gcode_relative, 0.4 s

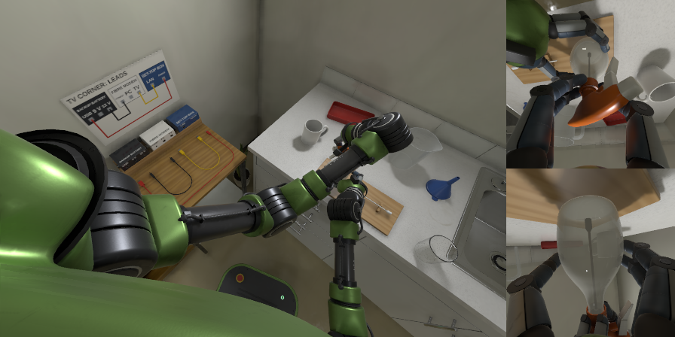R 601 -127 79, 80 36 -47, -40 92 1, 80, tips 0 -49 145, 12 50 146, -12 47 147. L 604 -118 171, 16 -10 -98, 58 82 2, 17, tips 0 18 144, 12 -14 145, -12 -19 145. Base. Camera 97 24 773, 48 20 -85, 37 -93 0

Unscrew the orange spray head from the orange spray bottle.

T1 G91 G1 X-0.7 Y0.5 Z-0.7 A0.1 B0.1 C-1.6 S65.4
T2 G91 G1 X-0.3 Y0.0 Z-0.5 A0.3 B0.0 C2.6 S2.3
T2 M100 (index) 0.0 -1.2 0.9
